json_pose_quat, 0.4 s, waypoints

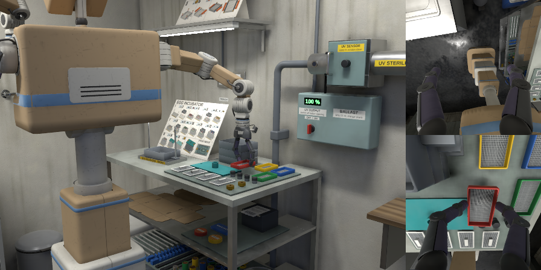R -25 -639 60, -1 0 -100, -100 -2 1, 51, tips 0 -18 147, 0 50 147. L 430 123 398, 1 0 -100, -1 -100 0, 126, tips 0 75 146, 0 -74 147. Base. Camera -1223 432 458, 80 -58 -18, -59 -81 -1
{"right": {"position": [-0.025, -0.639, 0.060], "rotation": [0.002, 0.715, -0.699, -0.002], "gripper": 0.051, "thumb": [0.000, -0.018, 0.147], "index": [0.000, 0.050, 0.147]}, "left": {"position": [0.430, 0.123, 0.398], "rotation": [0.001, 1.000, -0.005, 0.003], "gripper": 0.126, "thumb": [0.000, 0.075, 0.146], "index": [0.000, -0.074, 0.147]}, "base": [0.000, 0.000, 0.000]}

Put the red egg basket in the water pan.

{"right": {"position": [0.090, -0.599, 0.142], "rotation": [-0.003, 0.568, -0.823, 0.000], "gripper": 0.036, "thumb": [0.000, -0.008, 0.144], "index": [0.000, 0.036, 0.147]}, "left": {"position": [0.430, 0.124, 0.398], "rotation": [0.002, 1.000, -0.005, 0.002]}}
